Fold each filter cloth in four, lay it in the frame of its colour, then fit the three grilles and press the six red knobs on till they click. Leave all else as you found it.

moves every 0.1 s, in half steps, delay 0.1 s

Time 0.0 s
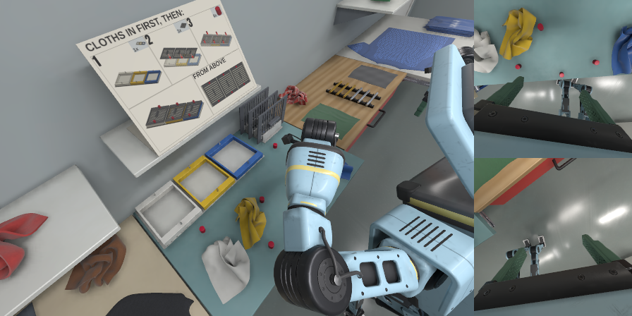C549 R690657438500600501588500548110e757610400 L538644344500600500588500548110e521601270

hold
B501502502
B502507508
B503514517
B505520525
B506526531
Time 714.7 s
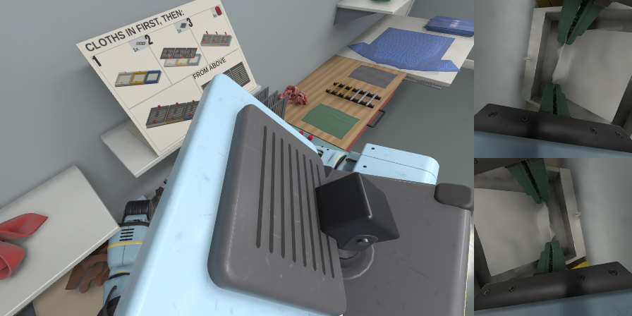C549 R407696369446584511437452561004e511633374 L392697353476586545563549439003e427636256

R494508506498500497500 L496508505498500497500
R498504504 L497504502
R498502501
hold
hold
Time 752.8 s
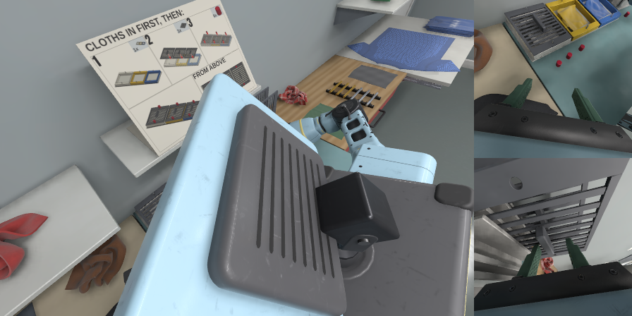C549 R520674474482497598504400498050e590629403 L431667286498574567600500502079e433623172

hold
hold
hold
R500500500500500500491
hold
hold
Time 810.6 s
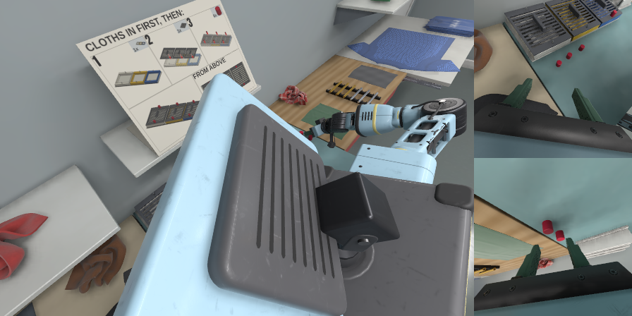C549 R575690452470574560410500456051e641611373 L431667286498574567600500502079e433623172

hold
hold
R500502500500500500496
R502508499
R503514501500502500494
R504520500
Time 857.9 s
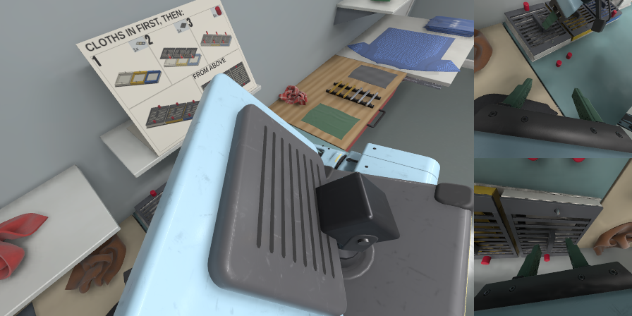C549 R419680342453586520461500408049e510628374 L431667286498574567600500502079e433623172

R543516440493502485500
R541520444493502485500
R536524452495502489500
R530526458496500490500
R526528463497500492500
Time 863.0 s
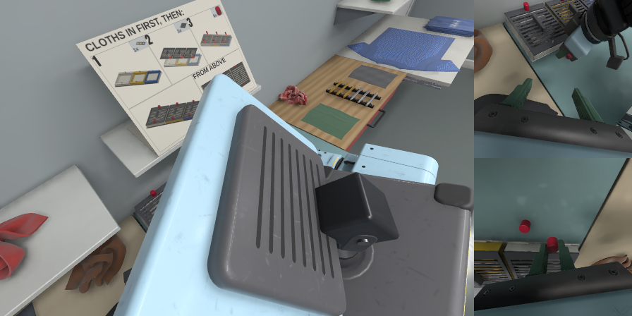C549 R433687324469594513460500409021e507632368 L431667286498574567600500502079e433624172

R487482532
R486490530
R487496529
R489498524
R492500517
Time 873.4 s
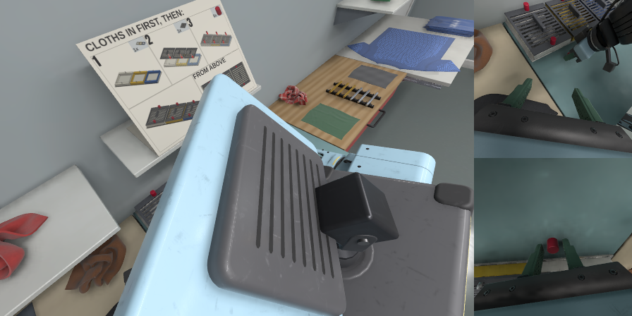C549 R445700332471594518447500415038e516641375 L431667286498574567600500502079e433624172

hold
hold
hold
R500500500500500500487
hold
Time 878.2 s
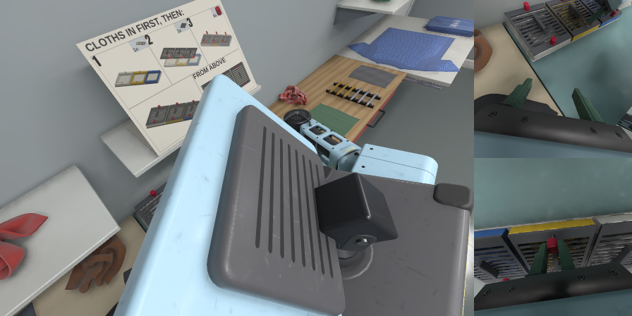C549 R459685372472594521441500419021e542631398 L431667286498574567600500502079e433624172

hold
R500502500
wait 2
R500502500
hold
R500504500
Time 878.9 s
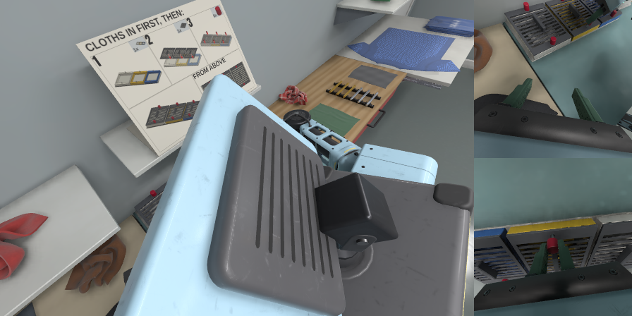C549 R459686372472594521441500419021e542631398 L431667286498574567600500502079e433624172

R500506500
R500506500
R500506500
R500506500
R500508500
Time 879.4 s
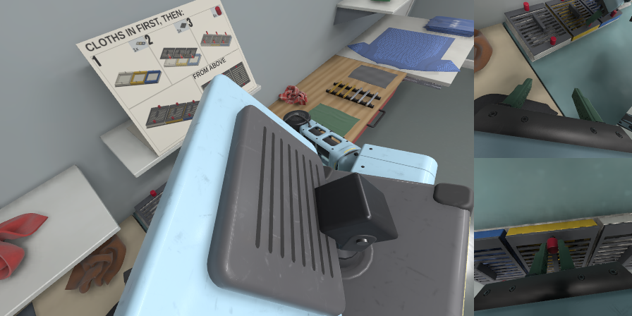C549 R459688373472594521441501419021e542632397 L431667286498574567600500502079e433624172

R500508500
R500508500
R500506500
R500506500
R500506500
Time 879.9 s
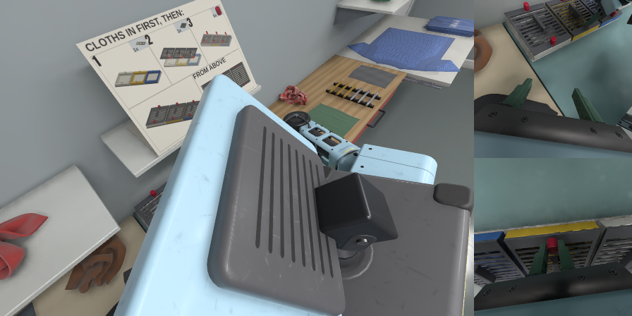C549 R459689372472594521441500419021e542633397 L431667286498574567600500502079e433624172

R500506500
R500508500
R501510502
R501512502497500499500
R500500500500500500500
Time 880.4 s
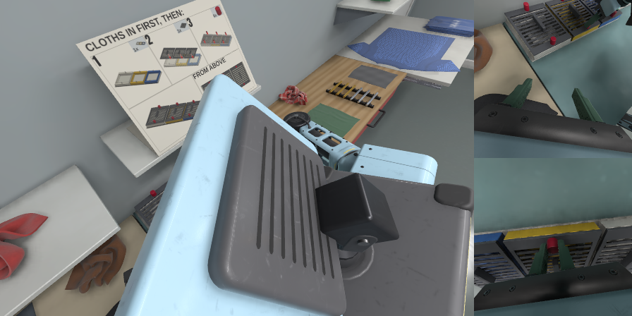C549 R459690372472594521441500419021e542633397 L431667286498574567600500502079e433624172

hold
hold
hold
hold
hold
R501500502499500498500
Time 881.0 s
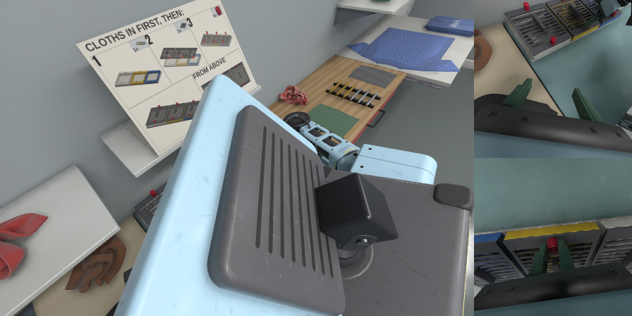C549 R459690372472594521441500419021e542633397 L431667286498574567600500502079e433624172

hold
R499498503
hold
R499496503
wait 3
R499494503
hold
hold
R499496503501500502517
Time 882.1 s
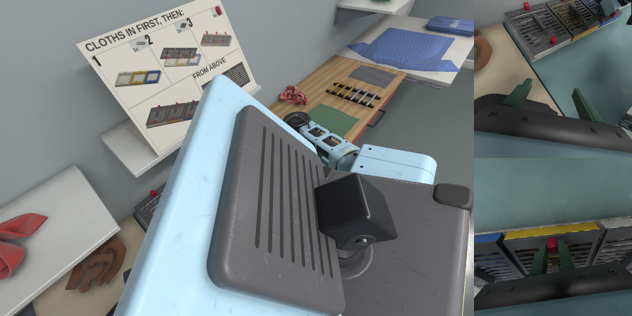C549 R459690372473594520441500419021e542633397 L431667286498574567600500502079e433624172

R499498503
hold
hold
hold
hold
hold
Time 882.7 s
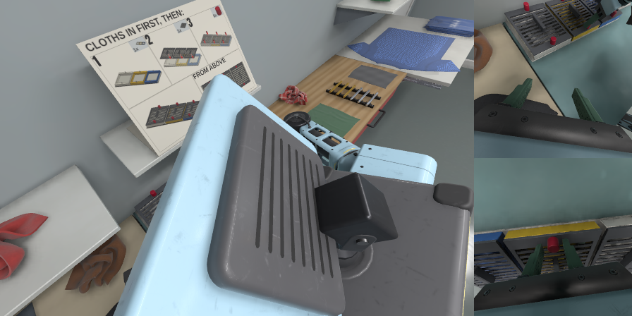C549 R459690373472594520441500419038e542633397 L431667286498574567600500502079e433624172

R502496499500500500503 L500500500500500500503
R501490497
R502484496500500500508 L500500500500500500506
R504476495
R507468493501500502510 L500500500500500500505
R513462490503502505500
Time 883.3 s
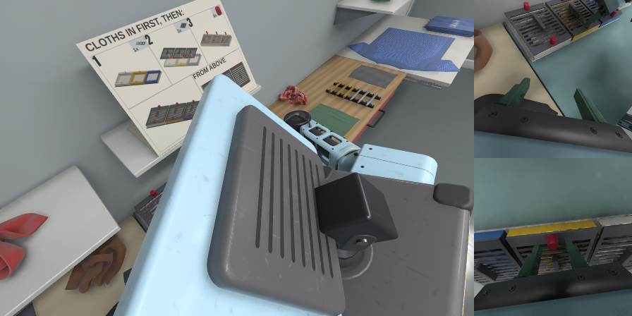C549 R459686372472594520441500419047e542632398 L431667286498574567600500502087e433624172

R517460485505502508516 L500500500500500500505
R521460480510502513500
R526460477515502517519 L500500500500500500506
R529460475516504518500
R528460473514504519519 L500500500500500500505
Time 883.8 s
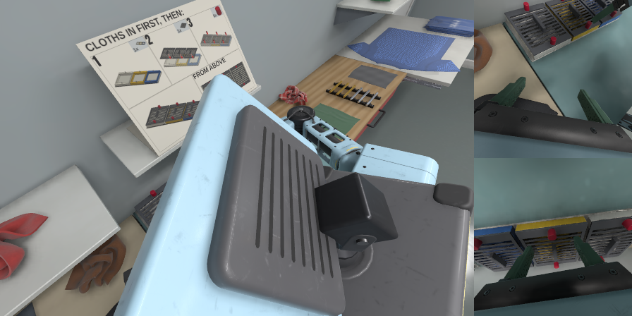C549 R464676367463589528440500420086e545628399 L431667286498574567600500502103e433624172

R526462474514504519500
R526466477513502518507
R520474483511502514500
R514480489508502509500
R507490493505502504500
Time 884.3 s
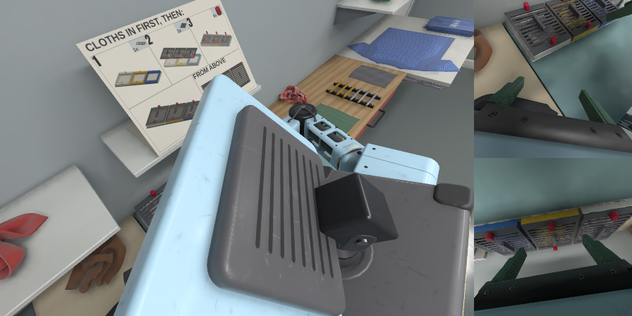C549 R472665361449576541437500422110e546626400 L431667286498574567600500502108e433624172

R502496496
hold
hold
R500500500 B496500500
B486500500
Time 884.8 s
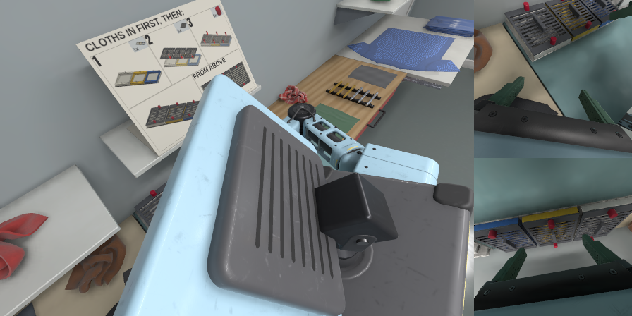C549 R472664360449575542437500423110e545626400 L431667286498574567600500502108e433624172

B471500500
R507496496501500502500 B457500500
B448500500
B443500500
B443500501
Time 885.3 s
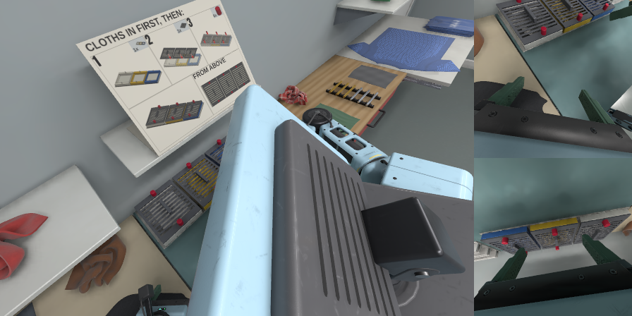C549 R486664350448575542437500423110e559626390 L445667276499574567600500502108e447624162

L500500500 B447500501
B456500500
B468500500
B483500500
hold
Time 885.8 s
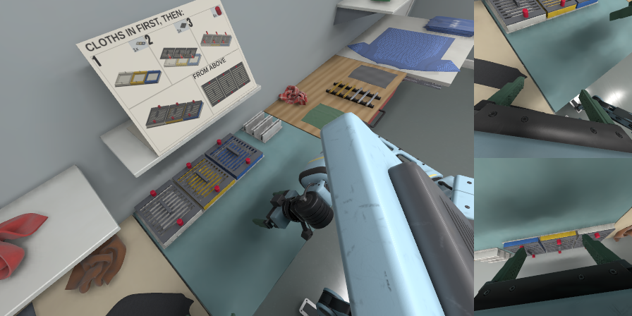C549 R508664333448574542437500423110e580626374 L467666259498574567600501502108e468624146

hold
hold
hold
hold
hold
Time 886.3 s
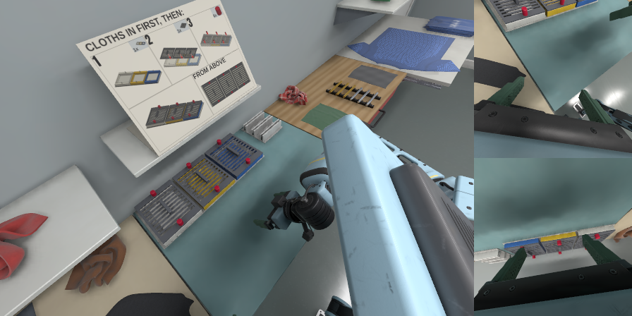C549 R508664334449575542437500423110e581626373 L466667260498574567600500502108e469624145

hold
hold
hold
hold
hold
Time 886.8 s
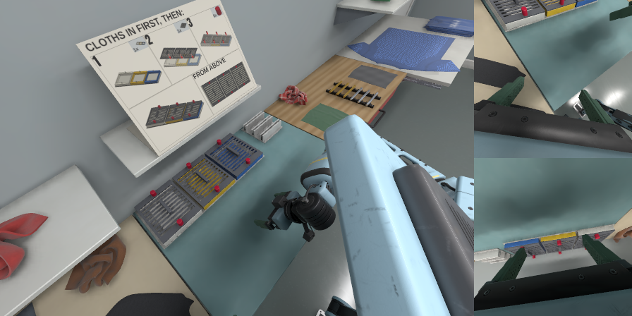C549 R508664333448575542437500423110e581626373 L467667259498574567600500502108e469624145

hold
hold
hold
hold
hold
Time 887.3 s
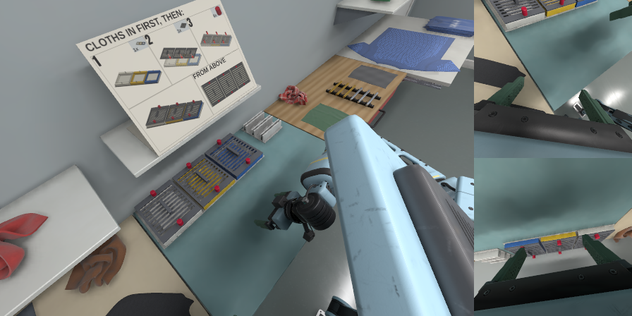C549 R508664333448575542437500423110e581626373 L467667259498574567600500502108e469624145

hold
hold
hold
hold
hold
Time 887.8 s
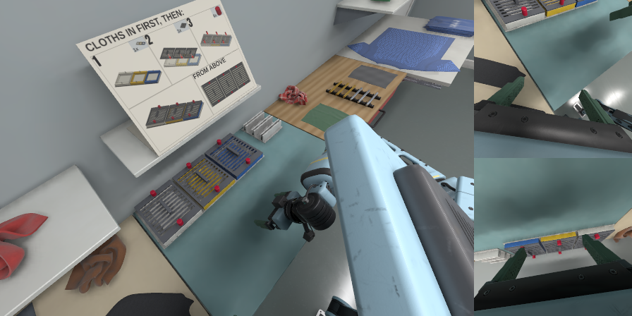C549 R508664333448575542437500423110e581626373 L467667259498574567600500502108e469624145

done
